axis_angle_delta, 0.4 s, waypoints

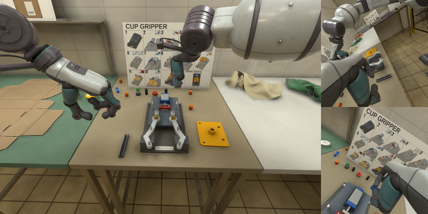R 810 -47 102, 1 5 -100, 100 7 1, 0, tips 24 44 132, 28 70 135, 9 55 79. L 582 187 113, 0 0 -100, -17 98 0, 12, tips 24 -36 133, 26 -81 135, 9 -55 93. Base. Camera 266 2 391, 80 2 -60, 2 -100 0

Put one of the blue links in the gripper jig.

right position: -2.8 0.5 -0.1; rotation: 0.02 0.01 1.00 27.5; thumb: 0.0 0.3 -0.1; index: 0.0 -0.3 -0.1; middle: 0.0 0.0 0.0
left position: 0.0 0.0 0.0; thumb: 0.0 0.1 0.0; index: 0.0 0.0 0.0; middle: 0.0 0.0 0.0
